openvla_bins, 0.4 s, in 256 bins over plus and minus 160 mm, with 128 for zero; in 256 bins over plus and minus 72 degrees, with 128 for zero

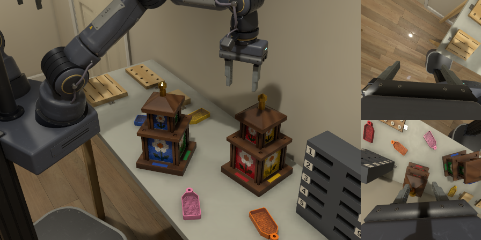R 160 -96 1111, 4 83 56, -88 -23 41, 60. L -615 -475 1739, 3 83 55, 82 30 -49, 110. Base. Camera 885, -4 -83 -56

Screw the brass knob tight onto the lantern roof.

99 137 114 128 128 128 138 128 128 128 128 128 128 255 128 128 128
